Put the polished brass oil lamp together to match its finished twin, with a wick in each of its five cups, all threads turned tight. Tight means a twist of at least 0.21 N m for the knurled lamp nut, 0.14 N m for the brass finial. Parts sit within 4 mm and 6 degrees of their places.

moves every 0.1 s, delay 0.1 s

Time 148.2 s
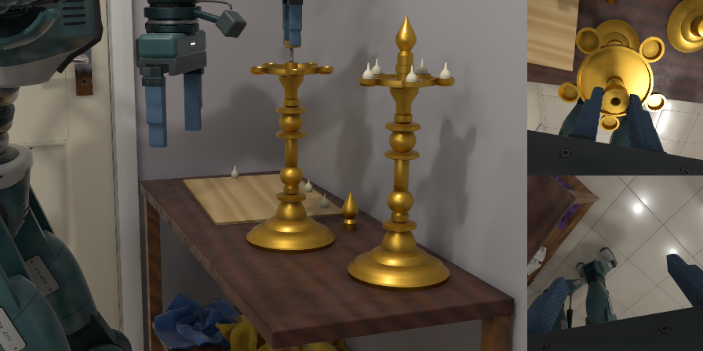C513 R470551516500600500472500404110e408503475 L511530643500600500524500403027e466487702

hold
hold
hold
L499501500
L497502499
L497503499
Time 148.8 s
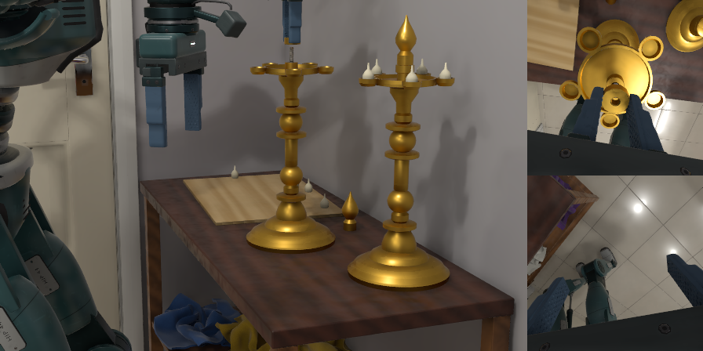C513 R470551516500600500472500404110e408503475 L511529643500600500524500403027e465487702

L497503499
L498504499
L499505499
L500506500
L500500500
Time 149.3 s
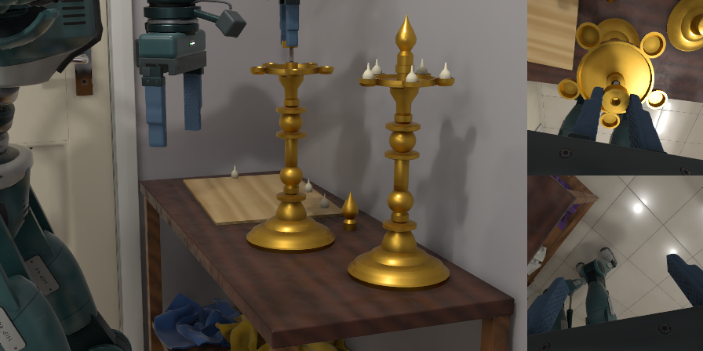C513 R470550516500600500472500404110e408503475 L510531642500600500524500403027e465488702

hold
hold
hold
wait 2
L500497500
L500495500
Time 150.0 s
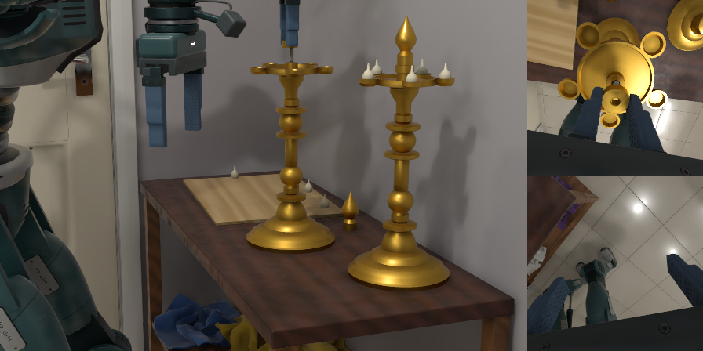C513 R470551516500600500472500404110e408503475 L510531642500600500524500403027e465488702

L500495500
hold
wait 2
L501501500
L503501501
L504502502
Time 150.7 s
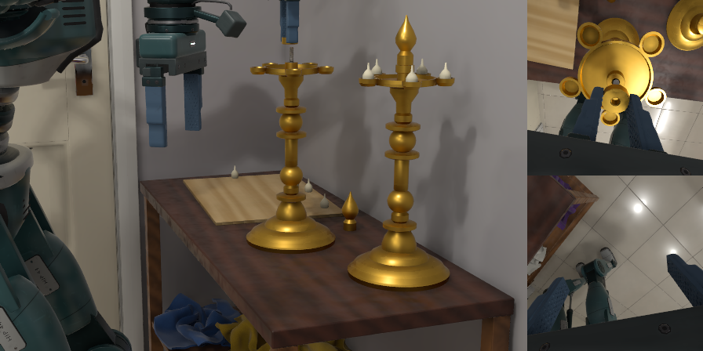C513 R470550516500600500472500404110e408503475 L510529642500600500524500403027e465487702

L504503502
L502504501
L501505500
L500505500
L500500500
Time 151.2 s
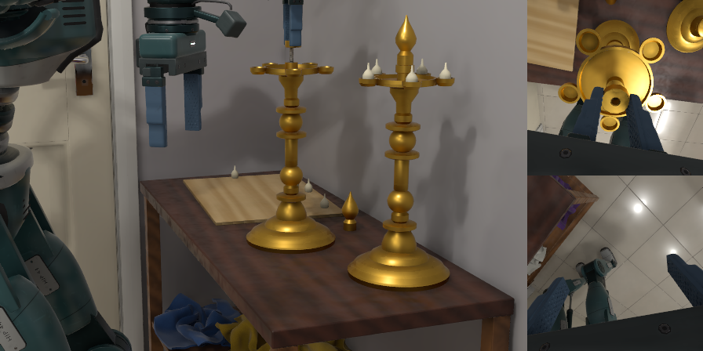C513 R470550516500600500472500404110e408503475 L511531643500600500524500403027e466488702

hold
hold
hold
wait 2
L500497500
L500495500
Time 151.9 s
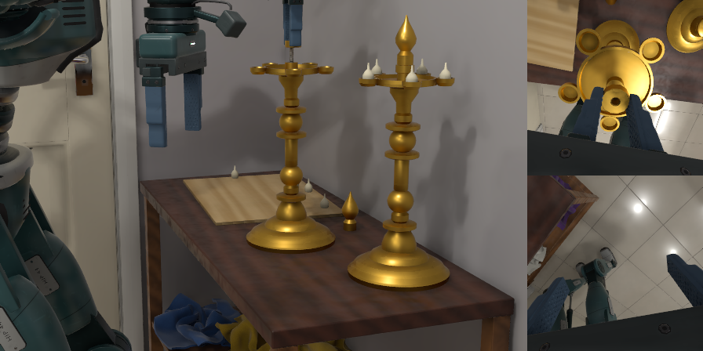C513 R470551516500600500472500404110e408503475 L511531643500600500524500403027e466488702

L500495500
hold
hold
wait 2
L499501499
L498503498
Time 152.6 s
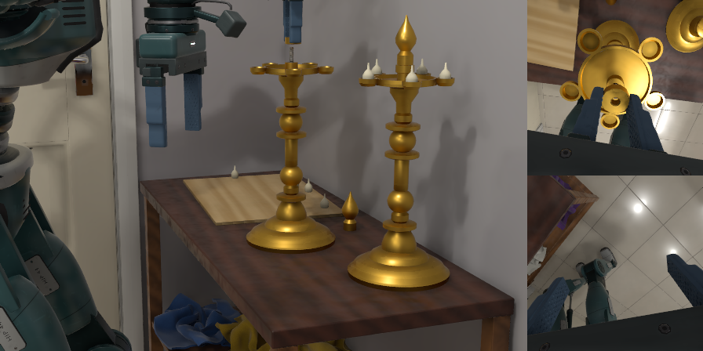C513 R470551516500600500472500404110e408503475 L511529643500600500524500403027e466487702

L498504499
L499505500
L500505500
L500505500
L500505500
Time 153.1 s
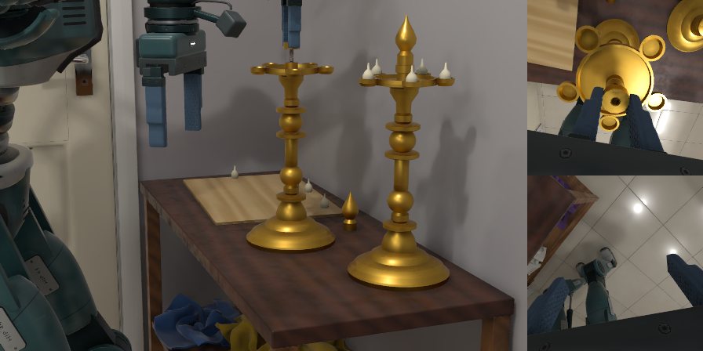C513 R470551516500600500472500404110e408503475 L511532642500600500524500403027e466488702

L500505500
L500505500
L500505500
L500505500
L500505500
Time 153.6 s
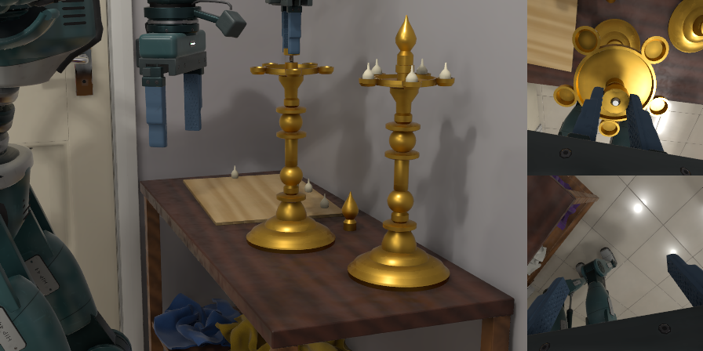C513 R470551516500600500472500404110e408503475 L511534642500600500524500403027e466490702

L500505500
L500505500
L500505500
L500504500
L500500500
hold
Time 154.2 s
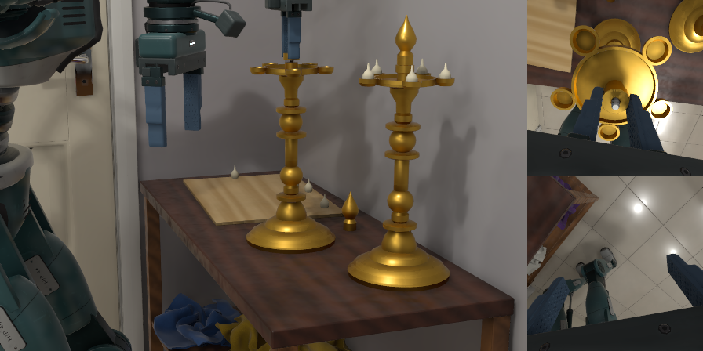C513 R470550516500600500472500404110e408503475 L511536642500600500524500403027e466491702

hold
hold
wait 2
L500500500500523500500
L500500500500546500500
L501500500500555500500
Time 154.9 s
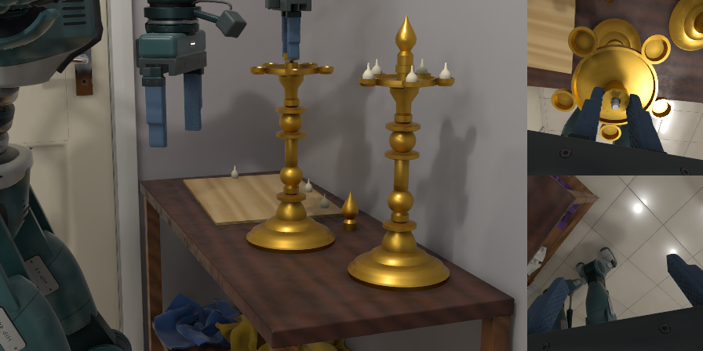C513 R470551516500600500472500404110e408503475 L511536642500600500512500401027e466491702

L501500500500556500500e500501500
L500500500500556500500
L500500500500556500500
L500500500500557500500
L500500499500557499500e500501500
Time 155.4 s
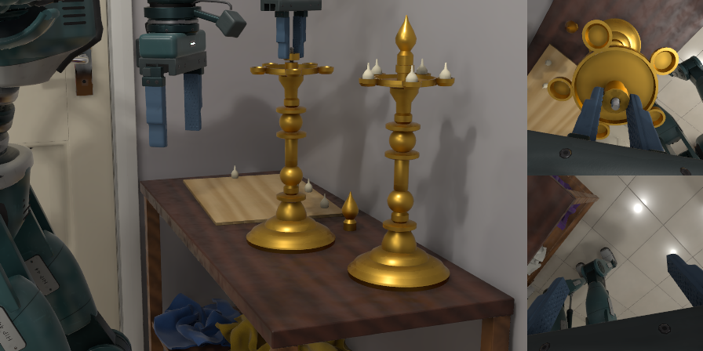C513 R471551516500600500472500404110e408503475 L511536643499600500421500438027e466493702

L500500499500556500500
L500500499500557500500
L500500499500557499500e499501502
L499500499500556500500
L499500499500556500500
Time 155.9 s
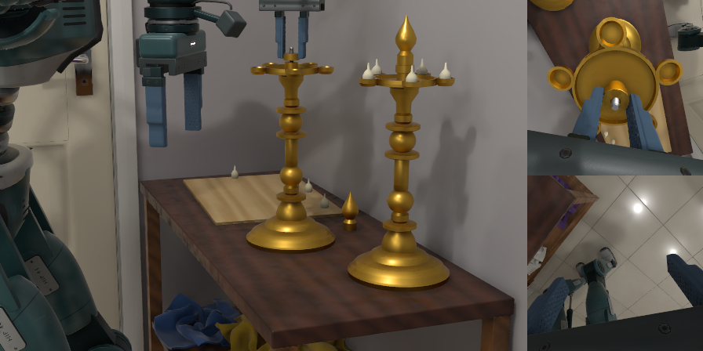C513 R471550516500600500472500404110e408503475 L511536643500600501407499536027e467494702

L499500499500557500500
L499500499500557500500e500501500
L499500500500556500500
L498500500500556500500
L498500500500557500500e499501502
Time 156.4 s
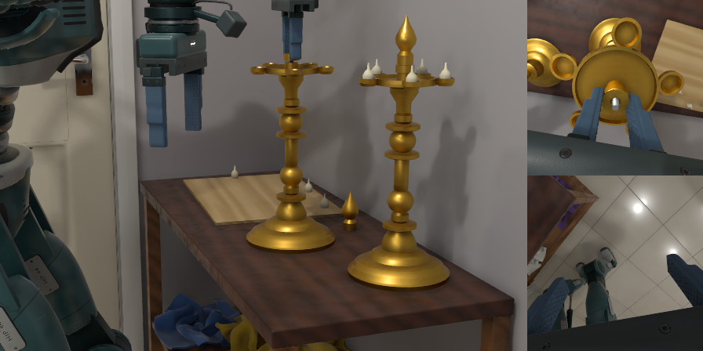C513 R471551516500600500472500404110e408503475 L511536642500600501483499599027e467495702

L498500500500557500500
L498500501500552500511
L499500501500533500500
L500500501500513500500
hold
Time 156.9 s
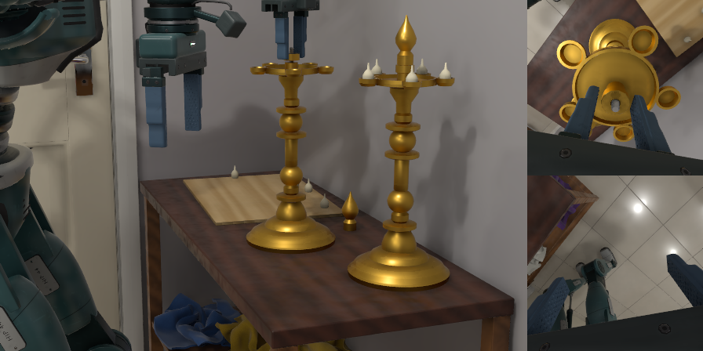C513 R470550516500600500472500404110e408503475 L511536642500600500567500575038e467497702

L500500500500496500500
L500500500500476500500
L500500500500456500500e499496501
L500500500500446500500
L500500500500444500500
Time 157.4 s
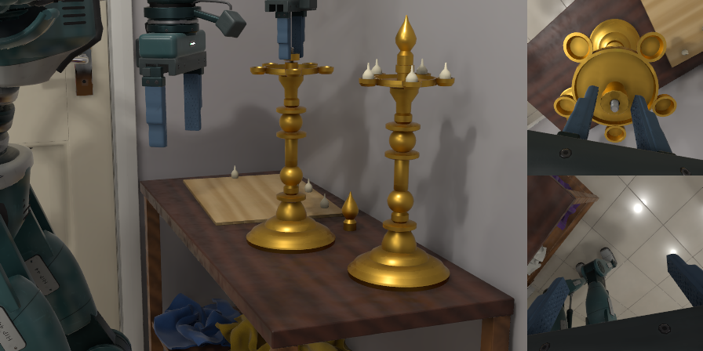C513 R470550516500600500472500404110e408503475 L511537642500600500542499591038e467496702

L500500500500444500500
L500500500500444500500e499498501
L500500500500444500500
L500500500500444500500e499497501
L500500500499444500500
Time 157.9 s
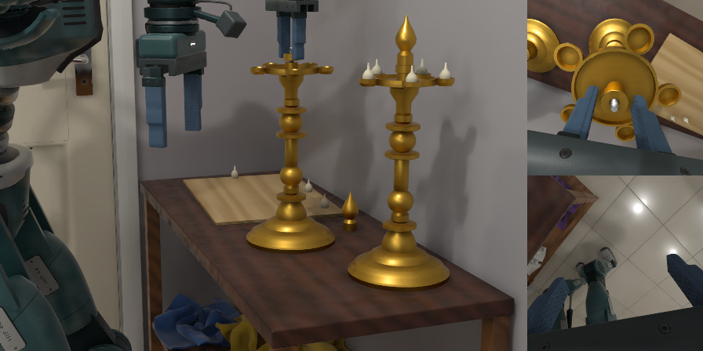C513 R470551516500600500472500404110e408503475 L511537642500600501444499583038e467495702

L500500500500444500500
L500500500500444501500e500496499
L500500500500444501500
L500500500500444500500
L499500500500444500500
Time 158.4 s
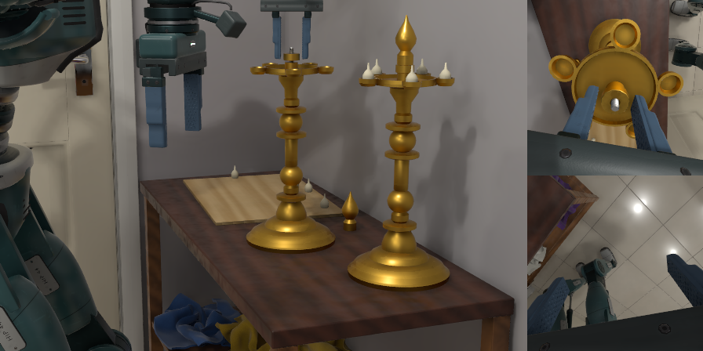C513 R470551516500600500472500404110e408503475 L511537642499600501400499495038e467494702

L500500500500444500500e499496501
L500500500500444500500
L500500500500444500500
L500501500499444500500e499497501
L500500500499444500500
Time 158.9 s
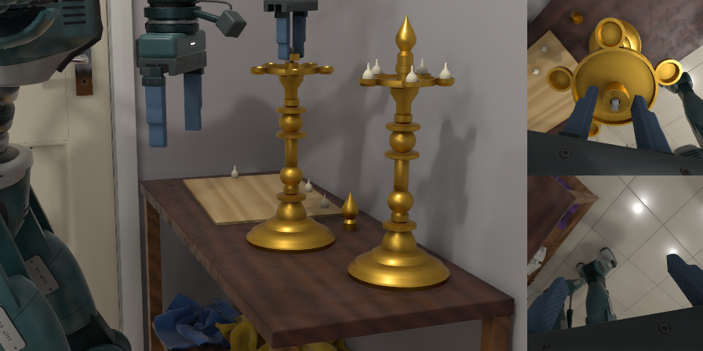C513 R470551516500600500472500404110e408503475 L511537642500600500453500412038e466493702

L500499500500444501500
L500500499500444501500e499495500
L500500499500443500500
L500500500500444500500
L500500501500444500500
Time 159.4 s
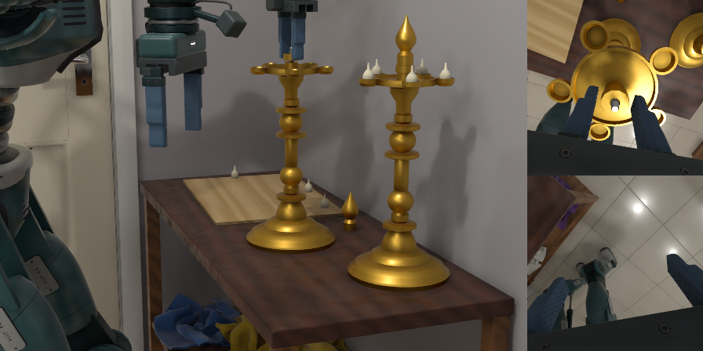C513 R470550516500600500472500404110e408503475 L511537642500600500552500414038e466491702

L500500500500444500500e499494500
L500500500500444500500
L500500500499444500500
L500500500500448500500
L500500500500467500500
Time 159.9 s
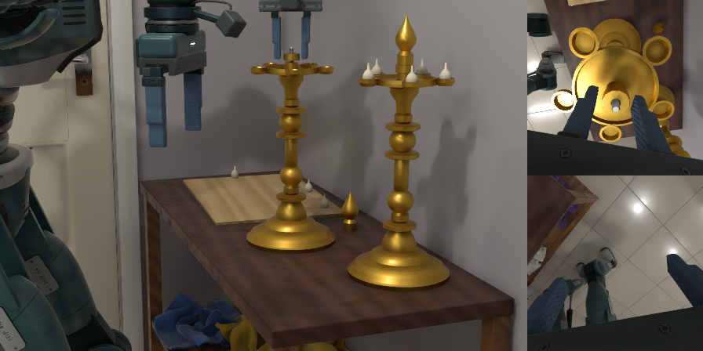C513 R470551516500600500472500404110e408503475 L511537642500600500600500500038e465489703

L500500500500487500500
hold
L500500500
hold
L500500500
L501500501500500500483
hold
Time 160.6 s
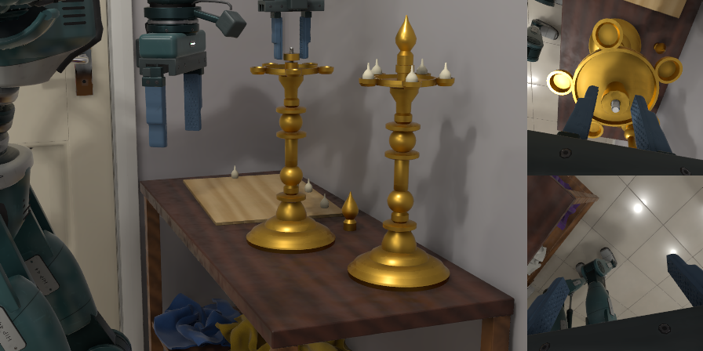C513 R470551516500600500472500404110e408503475 L511537642501600500596500530038e465489703

hold
hold
L500500500500504500500
L500500500500523500491e500500500
L500500500500544500500
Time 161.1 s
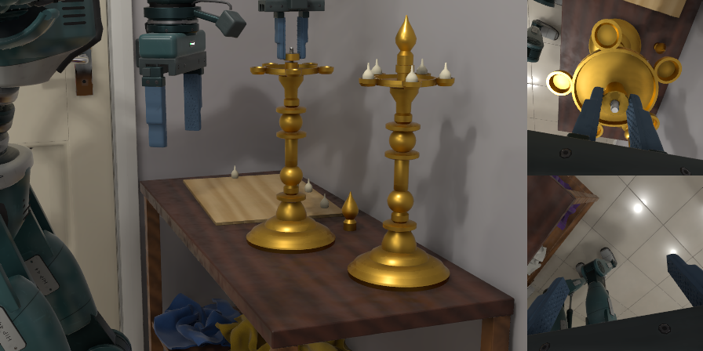C513 R470551516500600500472500404110e408503475 L511537643500600500596500528028e465489703

L500500500500555500500
L500500500500557500500e500501500
L500500500500557499500
L500500500500557499500
L499500500500557500500
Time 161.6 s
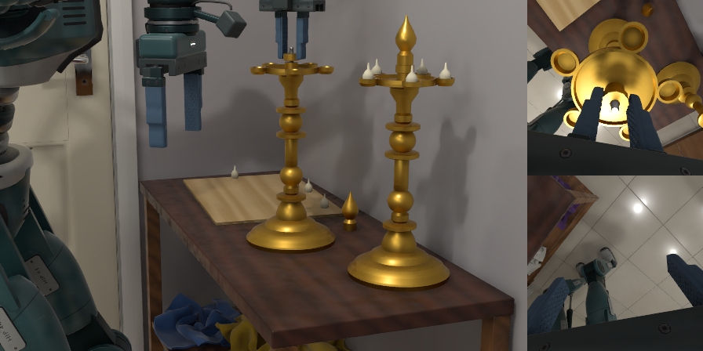C513 R470551516500600500472500404110e408503475 L511537643500600500580500440027e466490703

L499500500500557500500
L499500501500557500500e499502502
L499500501500557500500
L499500501500557500500
L499500501500557500500
